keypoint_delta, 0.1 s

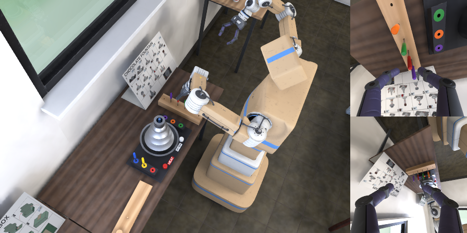R 358 1272 1280, -55 77 -33, 52 0 -85, 65, tips 0 -41 146, 0 40 147. L 112 1464 991, -24 94 23, -70 0 -72, 39, tips 0 28 146, 0 -28 147. Base. Camera 1647, 4 87 50, 100 -5 0

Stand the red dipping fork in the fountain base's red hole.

R500500500498499503502499495t500500500i500500500 L497501504496499497502499504t500500500i500500500 B500500500
